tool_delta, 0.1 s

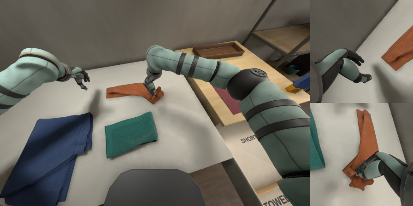R -7 426 329, 33 89 -30, -68 45 58, 0, tips 11 34 104, 18 39 104, 3 40 106. L -326 365 340, 0 100 0, 19 0 -98, 40, tips 13 -13 105, 18 -66 106, 3 -66 105. Base. Head 0 42. Camera 1233, 0 84 54, 100 0 0

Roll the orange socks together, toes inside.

R500503500502499500500t505529484i497482489m501488493 L500500500500500500499t500500500i500500500m500500500 B500500500
